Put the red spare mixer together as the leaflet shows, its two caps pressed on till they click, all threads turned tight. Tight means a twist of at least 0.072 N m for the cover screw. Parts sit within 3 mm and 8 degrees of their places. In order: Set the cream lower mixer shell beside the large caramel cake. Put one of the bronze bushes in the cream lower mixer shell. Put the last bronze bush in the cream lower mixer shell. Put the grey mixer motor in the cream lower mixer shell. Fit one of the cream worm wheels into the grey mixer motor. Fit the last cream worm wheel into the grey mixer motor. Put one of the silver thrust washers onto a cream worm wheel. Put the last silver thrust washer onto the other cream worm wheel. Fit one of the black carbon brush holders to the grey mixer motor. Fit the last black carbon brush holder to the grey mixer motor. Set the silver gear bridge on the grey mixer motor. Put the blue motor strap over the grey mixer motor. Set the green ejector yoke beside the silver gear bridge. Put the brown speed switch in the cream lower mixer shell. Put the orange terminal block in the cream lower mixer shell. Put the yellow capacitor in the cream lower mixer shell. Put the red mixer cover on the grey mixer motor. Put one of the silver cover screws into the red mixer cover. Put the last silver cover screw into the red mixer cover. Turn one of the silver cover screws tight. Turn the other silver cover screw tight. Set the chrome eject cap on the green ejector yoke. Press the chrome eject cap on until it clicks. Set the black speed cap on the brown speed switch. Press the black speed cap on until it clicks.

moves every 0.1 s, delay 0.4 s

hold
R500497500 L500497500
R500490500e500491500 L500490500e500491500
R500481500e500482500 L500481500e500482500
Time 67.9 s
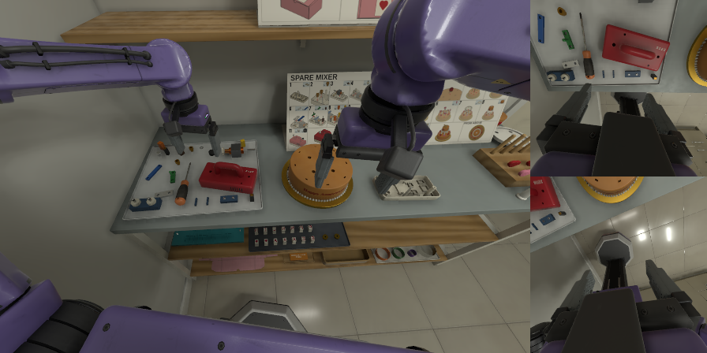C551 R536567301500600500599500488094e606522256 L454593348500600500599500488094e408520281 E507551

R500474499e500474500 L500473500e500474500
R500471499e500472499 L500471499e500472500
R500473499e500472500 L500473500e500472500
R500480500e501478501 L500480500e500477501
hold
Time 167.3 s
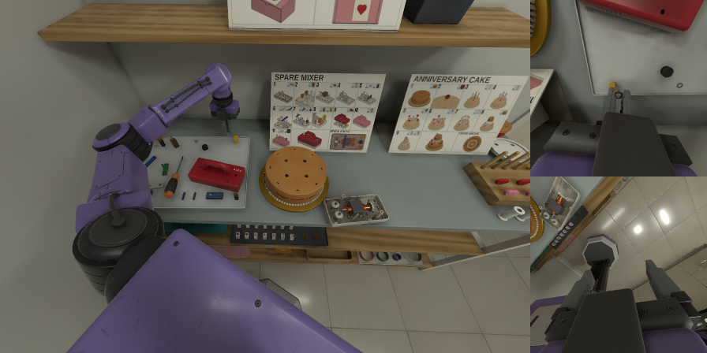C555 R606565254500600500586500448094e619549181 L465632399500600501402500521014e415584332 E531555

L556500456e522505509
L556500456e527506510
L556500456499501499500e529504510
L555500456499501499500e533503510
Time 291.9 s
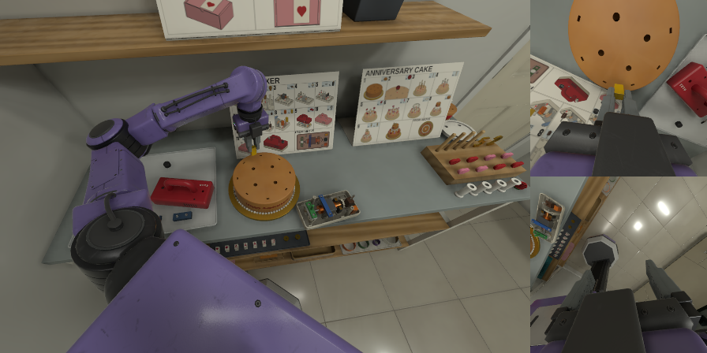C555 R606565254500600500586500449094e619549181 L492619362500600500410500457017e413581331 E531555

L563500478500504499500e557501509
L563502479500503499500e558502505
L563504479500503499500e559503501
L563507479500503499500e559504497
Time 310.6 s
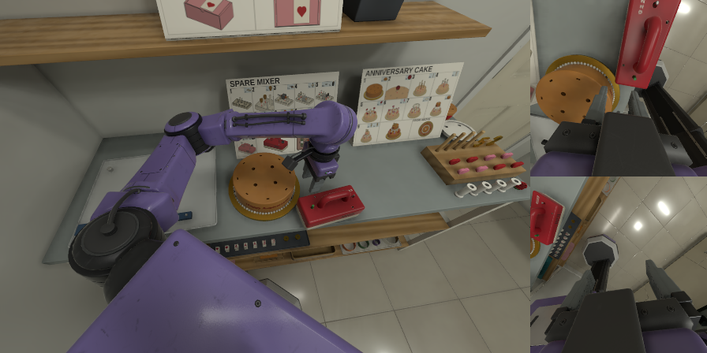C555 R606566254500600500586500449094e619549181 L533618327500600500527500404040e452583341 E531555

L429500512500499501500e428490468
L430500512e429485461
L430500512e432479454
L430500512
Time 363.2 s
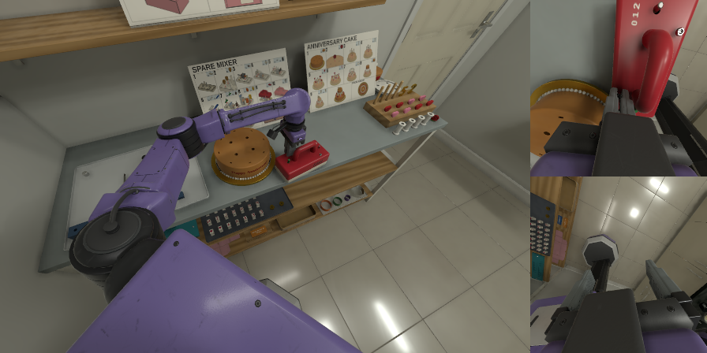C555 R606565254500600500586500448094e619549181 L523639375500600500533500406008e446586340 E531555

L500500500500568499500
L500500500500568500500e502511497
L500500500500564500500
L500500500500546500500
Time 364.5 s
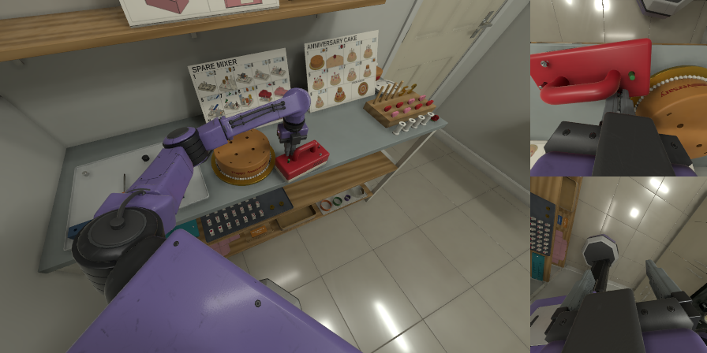C555 R606565254500600500586500448094e619549181 L523639375500600500403500477008e448593339 E531555

L500498499
L500495499e500502499
L499494501500487500500e499499500
L498495503500464500500e498495501
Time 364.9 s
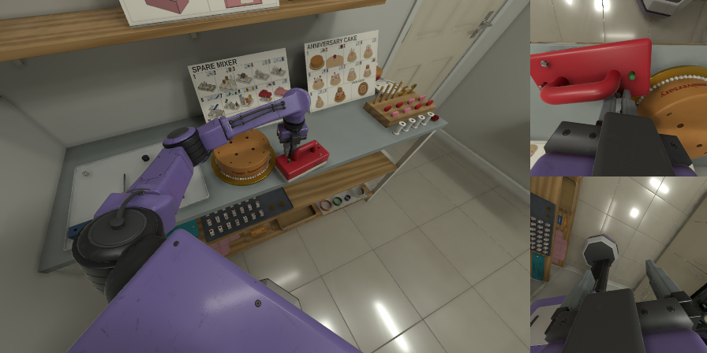C555 R606565254500600500586500448094e619549181 L523639375500600500403500477014e448593339 E531555

L498497504500442500500e496490502
L498498503500430500500e497489503
L498499502500425500500
L499499501500424500500e496489502
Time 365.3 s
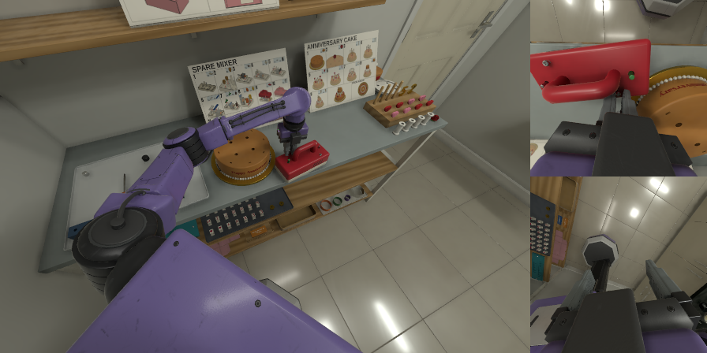C555 R606565254500600500586500448094e619549181 L523638375500600500403500475014e448593339 E531555

L500500500500423500500
L500500499500423500500e499490502
L500500500500423500500
L500500500500424500500e500490502
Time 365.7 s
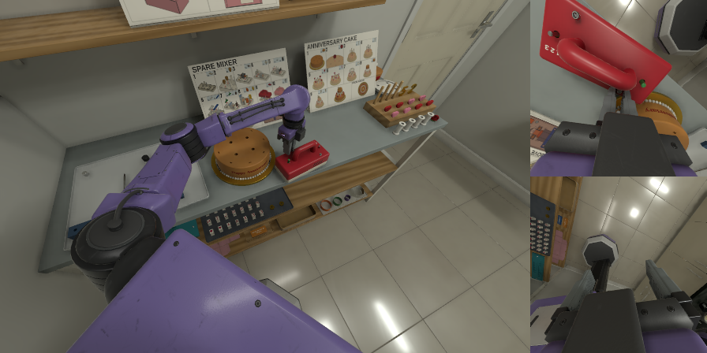C555 R606565254500600500586500449094e619549181 L522637376500600500435500424014e447590340 E531555

L500500500500424500500
L500500500500423500500e499491501
L500500500500423499500
L500499500500423499500e498490501
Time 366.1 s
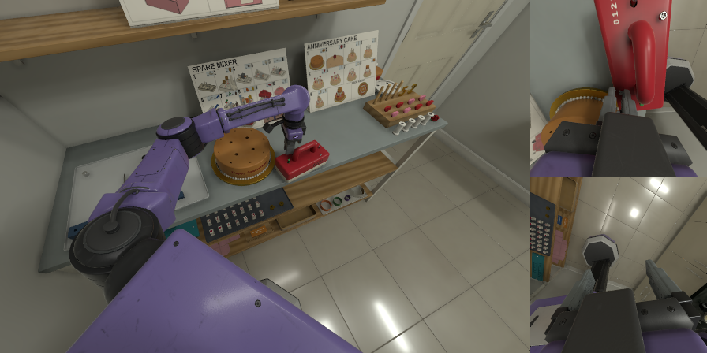C555 R606566254500600500586500448094e619549181 L522637376500600500529500404014e446586340 E531555

L500500499500424499500
L501499497499424500500e500489501
L502502496499437500500
L502505496500460500500
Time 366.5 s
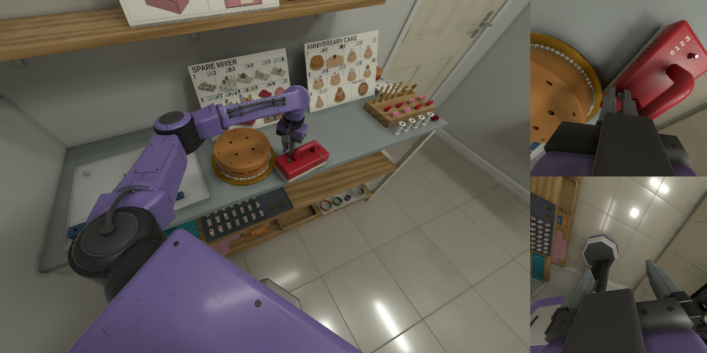C555 R606566254500600500586500448094e619549181 L522637376500600500592500461014e446582341 E531555

L501506498
L500505499500494500500
hold
L500501500
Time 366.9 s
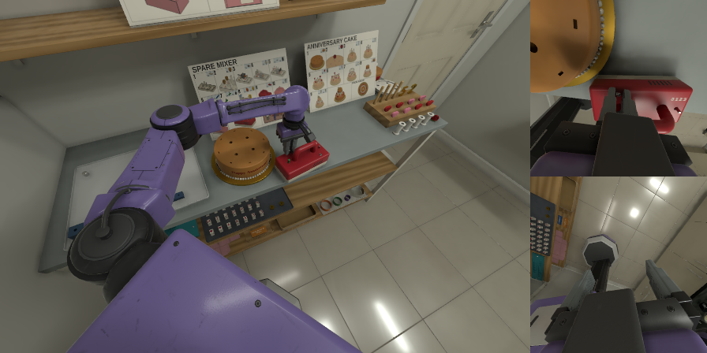C555 R606565254500600500586500448094e619549181 L522637376500600500590500544014e446578341 E531555

hold
hold
L500500500500500500486
hold
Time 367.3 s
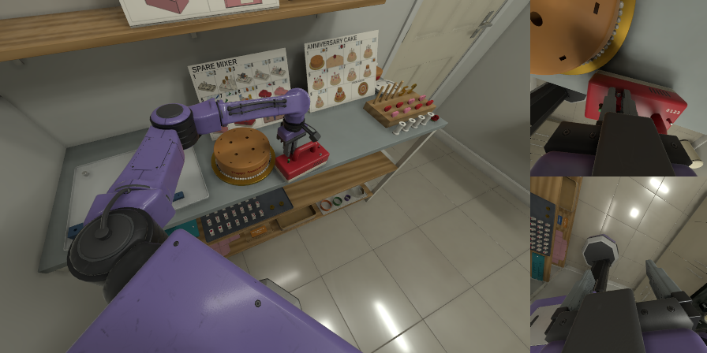C555 R606565254500600500586500448094e619549181 L523639375500600500582500558014e446578341 E531555

hold
hold
L500500500500512500500
L500500500500533500500e499507499
L500500500500552500500
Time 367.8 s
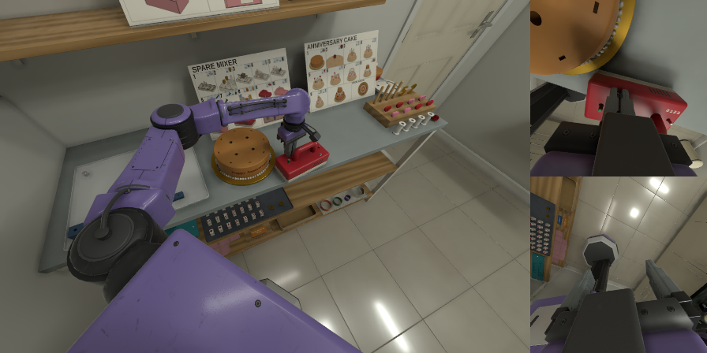C555 R606565254500600500586500448094e619549181 L523639375500600500581500558007e446578341 E531555

L500500500500563500500e501512499
L500500500500566500500
L500500500500567500500e499512498
L500500500500568500500
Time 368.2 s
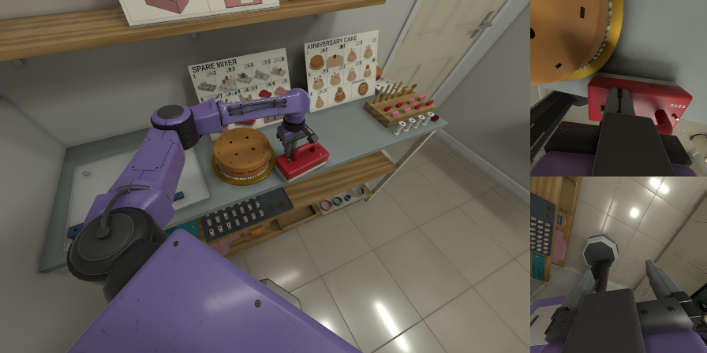C555 R606565254500600500586500448094e619549181 L523639375500600500588500547007e446578341 E531555

L500500500500568500500e500512498
L500500500500568500500
L500500500500568500500e501511498
L500500500500568500500
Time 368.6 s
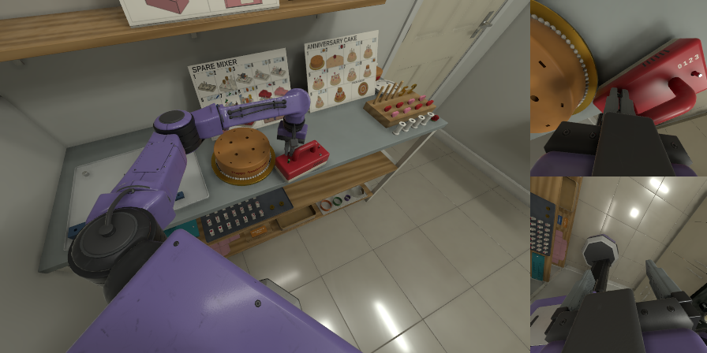C555 R606565254500600500586500449094e619549181 L523639375500600500594500466007e446582341 E531555

L500500500500568500500e501510498
L500500500500568500500
L500500500500568500500e501512497
L500500500500568500500
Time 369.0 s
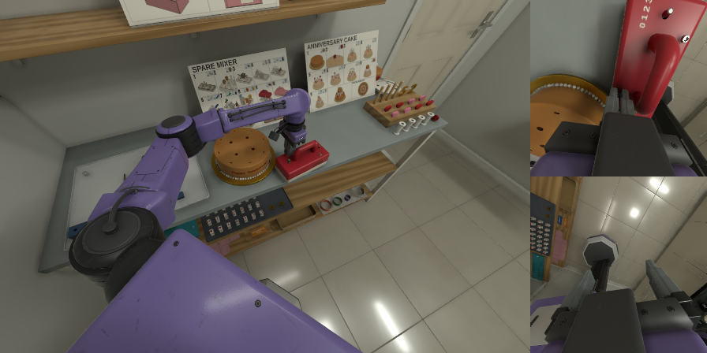C555 R606565254500600500586500448094e619549181 L523639375500600500542500409007e446585340 E531555

L500500500500568500500e502512497
L500500500500568500500
L500500500500568500500e502511497
L500500500500556500500
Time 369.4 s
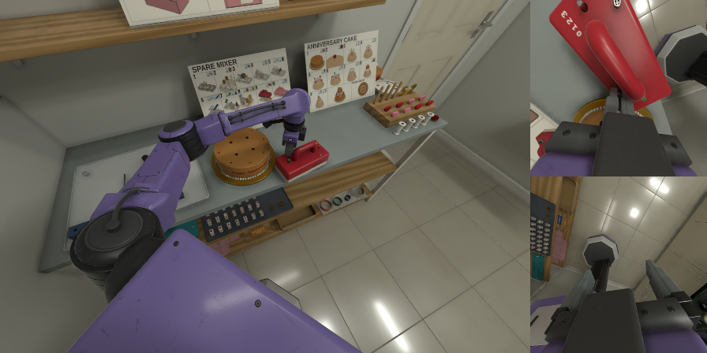C555 R606565254500600500586500448094e619549181 L523639375500600500475500403007e447588340 E531555

L500500500500535500500
L500500500500516500500
hold
hold
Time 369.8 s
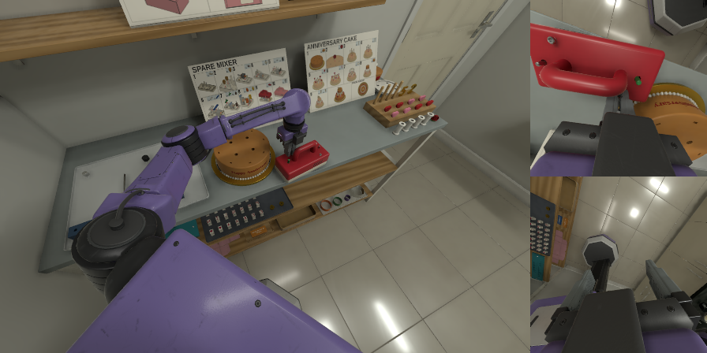C555 R606566254500600500586500448094e619549181 L523639375500600500414500449007e447592339 E531555

hold
L500500499500500500510
L500500499500500500507
hold
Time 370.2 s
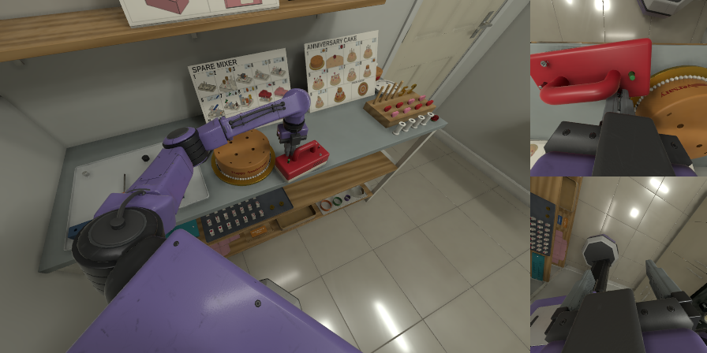C555 R606566254500600500586500448094e619549181 L523639375500600500403500478007e448593339 E531555

L500500500
hold
L500497500
L500494500500496500500
L499494502500476500500e499495501
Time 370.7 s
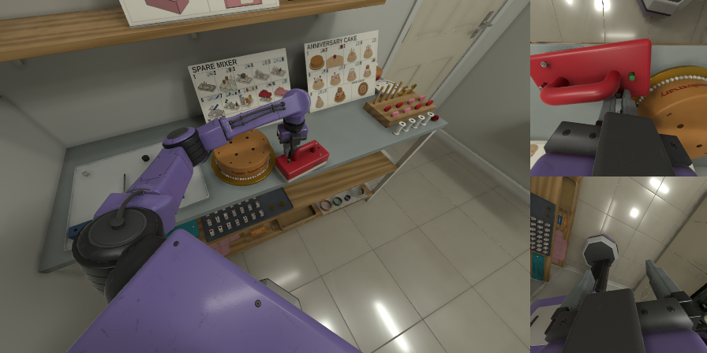C555 R606566254500600500586500448094e619549181 L523639375500600500403500478014e447593339 E531555

L497495504500452500500e498493502
L497498504500434500500e497491502
L498499503500427500500e498489503
L499499501500424500500
L500500500500424500500e498490502
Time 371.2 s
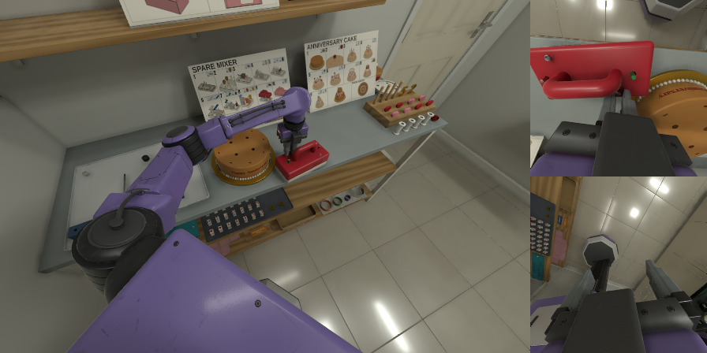C555 R606566254500600500586500448094e619549181 L523638375500600500407500464014e447592339 E531555

L500499500500423500500
L500500500500423500500e499489502
L500500500500423500500e499488502
L500500500500424499500e499490502
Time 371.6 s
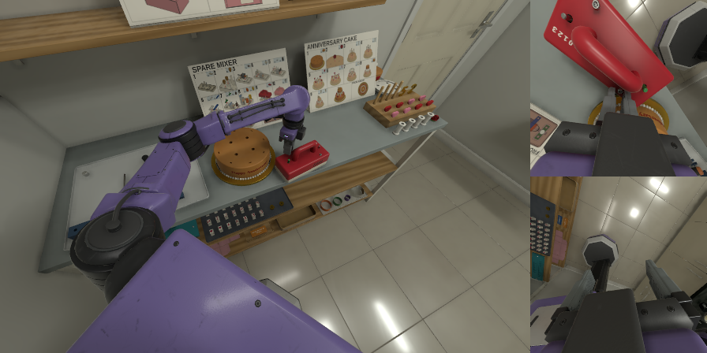C555 R606565254500600500586500448094e619549181 L522637376500600500464500407014e447589340 E531555

L500500500500424499500
L499500500500424499500e499490502
L500499500499423500500
L500500499499423500500e500490501
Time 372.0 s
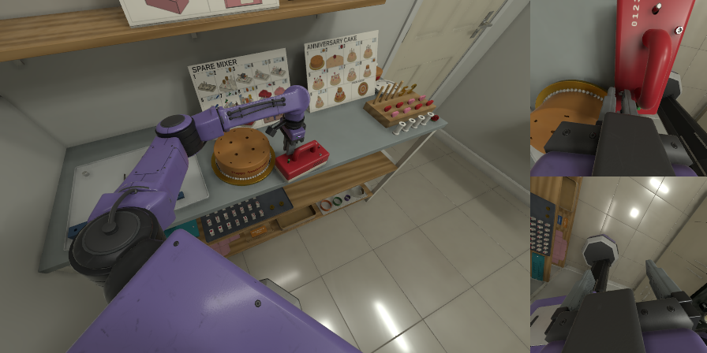C555 R606565254500600500586500448094e619549181 L522638376500600500549500413014e446585341 E531555

L501499498500423500500
L502500496500428500500e501492501
L502503496500448500500
L501507497
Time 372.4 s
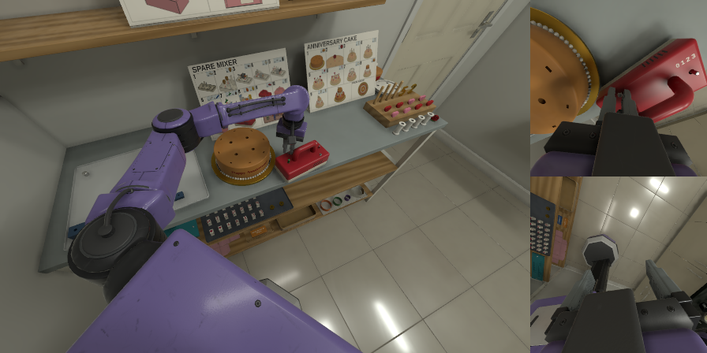C555 R606565254500600500586500448094e619549181 L522638376500600500596500471014e446581341 E531555

L501506499500489500500
L500504500
hold
hold
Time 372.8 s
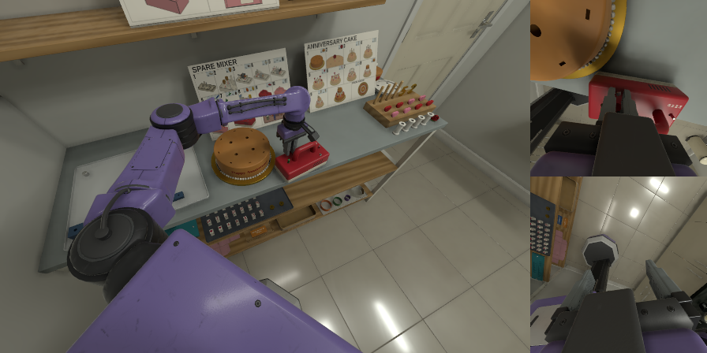C555 R606565254500600500586500448094e619549181 L523638375500600500584500554014e446578341 E531555

hold
L500500500500501500486
hold
hold
hold
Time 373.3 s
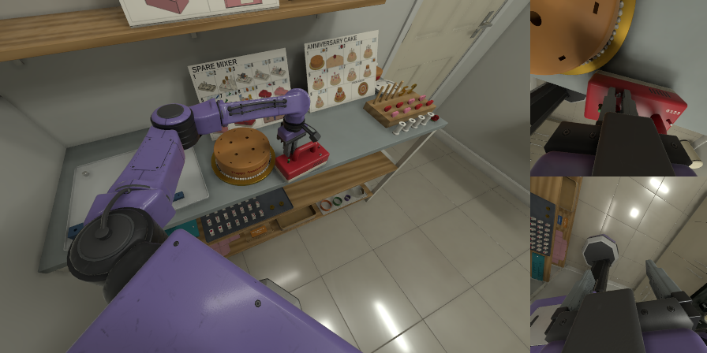C555 R606565254500600500586500448094e619549181 L523639375500600500581500558014e446578341 E531555

L500500500500503500500
L500500500500521500500
L500500500500542500500e499507499
L500500500500558500500
L500500500500565500500e501513499
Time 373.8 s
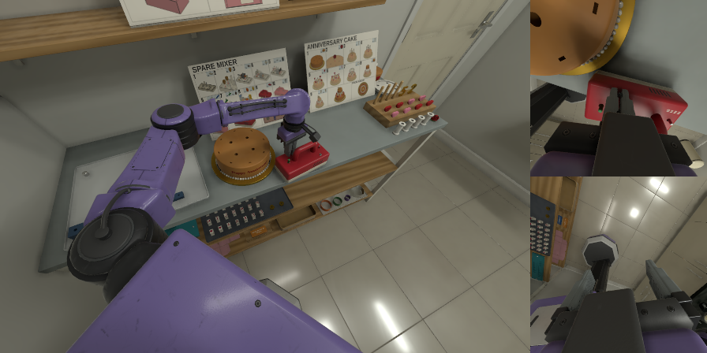C555 R606565254500600500586500448094e619549181 L523639375500600500582500557007e446578341 E531555

L500500500500568500500
L500500500500568500500
L500500500500568500500e501509499
L500500500500568500500
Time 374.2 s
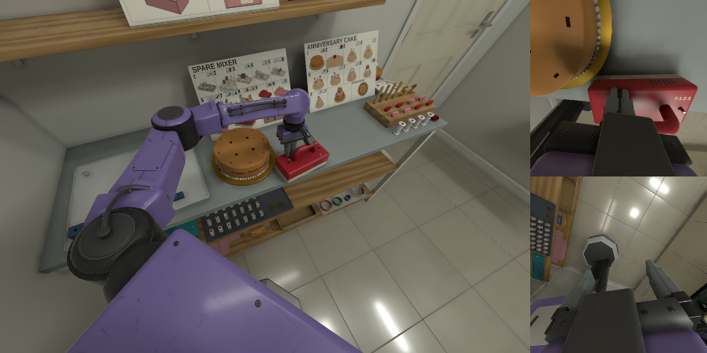C555 R606566254500600500586500448094e619549181 L523639375500600500597500523007e446580341 E531555

L500500500500568500500e501512498
L500500500500568500500
L500500500500568500500e502512498
L500500500500568500500
